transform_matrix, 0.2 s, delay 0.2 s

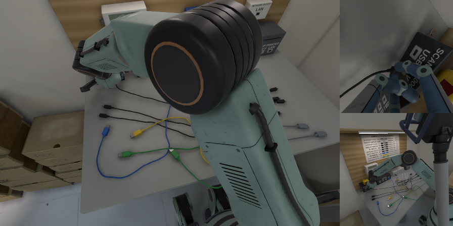R 586 286 884, 54 -5 -84, 83 -9 54, 18, tips 0 28 101, 10 -1 143, -12 1 144. Base. Head -15 56. Camera 55 192 1371, 54 -14 -83, -26 -97 0
matrix: 0.103 0.834 0.542 0.586 0.995 -0.087 -0.055 0.286 0.002 0.544 -0.839 0.884; gripper: 0.018; thumb: 0.000 0.028 0.101; index: 0.010 -0.001 0.143; middle: -0.012 0.001 0.144
base: 0.000 0.000 0.000
head: -0.259 0.976

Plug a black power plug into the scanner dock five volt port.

matrix: 0.103 0.834 0.542 0.592 0.995 -0.087 -0.054 0.286 0.002 0.545 -0.839 0.884; gripper: 0.014; thumb: 0.000 0.028 0.102; index: -0.009 -0.002 0.132; middle: 0.008 -0.002 0.134
